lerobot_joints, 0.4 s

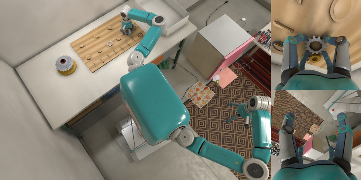R joints 113 84 -81 114 -60 98 145, 376 -304 282, 0 0 -100, 0 100 0, 126, tips 0 -73 123, 72 0 123, 0 72 123, -72 0 123. L joints 87 42 119 97 90 80 53, 204 689 35, 1 0 -100, -99 10 -1, 55, tips 0 34 123, 35 0 123, 0 -34 123, -34 0 123. Torso joints 385. Base. Camera -237 -268 1332, 17 33 -93, 87 -49 -1
{"right_j1.pos": 112.9, "right_j2.pos": 84.5, "right_j3.pos": -80.9, "right_j4.pos": 113.7, "right_j5.pos": -59.8, "right_j6.pos": 98.0, "right_j7.pos": 144.6, "right_grip.pos": 100, "right_thumb_x.pos": 0.0, "right_thumb_y.pos": -72.6, "right_thumb_z.pos": 123.2, "right_index_x.pos": 72.4, "right_index_y.pos": 0.0, "right_index_z.pos": 123.3, "right_middle_x.pos": 0.0, "right_middle_y.pos": 72.4, "right_middle_z.pos": 123.3, "right_ring_x.pos": -72.4, "right_ring_y.pos": 0.0, "right_ring_z.pos": 123.3, "left_j1.pos": 86.6, "left_j2.pos": 41.8, "left_j3.pos": 118.8, "left_j4.pos": 96.8, "left_j5.pos": 89.8, "left_j6.pos": 79.6, "left_j7.pos": 53.0, "left_grip.pos": 44, "left_thumb_x.pos": 0.0, "left_thumb_y.pos": 34.2, "left_thumb_z.pos": 122.8, "left_index_x.pos": 34.7, "left_index_y.pos": 0.0, "left_index_z.pos": 122.6, "left_middle_x.pos": 0.0, "left_middle_y.pos": -34.5, "left_middle_z.pos": 123.2, "left_ring_x.pos": -34.3, "left_ring_y.pos": 0.0, "left_ring_z.pos": 123.0, "t1.pos": 384.5, "forward.pos": 0.0, "left.pos": 0.0, "turn_left.pos": 0.0}

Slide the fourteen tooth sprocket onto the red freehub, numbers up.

{"right_j1.pos": 112.9, "right_j2.pos": 84.5, "right_j3.pos": -80.9, "right_j4.pos": 113.8, "right_j5.pos": -59.8, "right_j6.pos": 98.0, "right_j7.pos": 144.6, "right_grip.pos": 100, "right_thumb_x.pos": 0.0, "right_thumb_y.pos": -72.5, "right_thumb_z.pos": 123.2, "right_index_x.pos": 72.3, "right_index_y.pos": 0.0, "right_index_z.pos": 123.3, "right_middle_x.pos": 0.0, "right_middle_y.pos": 72.3, "right_middle_z.pos": 123.3, "right_ring_x.pos": -72.3, "right_ring_y.pos": 0.0, "right_ring_z.pos": 123.3, "left_j1.pos": 88.9, "left_j2.pos": 45.6, "left_j3.pos": 114.0, "left_j4.pos": 102.3, "left_j5.pos": 86.9, "left_j6.pos": 82.4, "left_j7.pos": 45.3, "left_grip.pos": 32, "left_thumb_x.pos": 0.0, "left_thumb_y.pos": 31.8, "left_thumb_z.pos": 122.2, "left_index_x.pos": 31.7, "left_index_y.pos": 0.0, "left_index_z.pos": 122.0, "left_middle_x.pos": 0.0, "left_middle_y.pos": -30.0, "left_middle_z.pos": 122.4, "left_ring_x.pos": -30.8, "left_ring_y.pos": 0.0, "left_ring_z.pos": 122.3, "t1.pos": 384.5, "forward.pos": 0.0, "left.pos": 0.0, "turn_left.pos": 0.0}
